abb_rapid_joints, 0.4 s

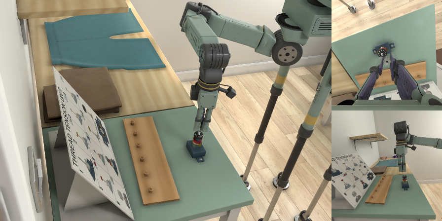R joints 19 102 -79 104 -75 98 -81, 621 272 140, 0 0 -100, 20 98 0, 17. Torso joints 608. Camera 969 1082 885, -21 -75 -63, -98 20 9
MoveAbsJ [19.1,102.1,-78.8,103.9,-75.3,97.6,-81.5], vmax, fine, tool0;
g_MoveTo 17.0;
Set_torso [607.8];

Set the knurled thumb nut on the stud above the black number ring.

MoveAbsJ [19.9,101.7,-78.9,105.1,-75.6,97.3,-81.1], vmax, fine, tool0;
g_MoveTo 9.4;
